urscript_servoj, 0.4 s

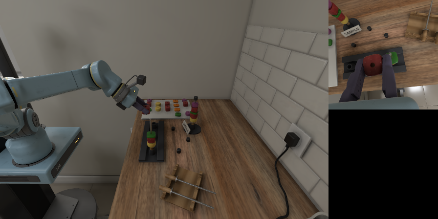R joints 66 58 103 115 101 -70 84, 601 -55 206, 75 1 -67, 2 -100 0, 28. Torso joints 498. Camera 669 -560 503, 0 87 -50, 100 0 1
servoj([1.1470, 1.0111, 1.7917, 2.0118, 1.7647, -1.2225, 1.4598])
rq_move(154)
set_torso([0.498])

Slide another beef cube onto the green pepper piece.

servoj([1.2214, 1.0266, 1.8245, 2.0466, 1.7731, -1.2215, 1.4366])
rq_move(172)
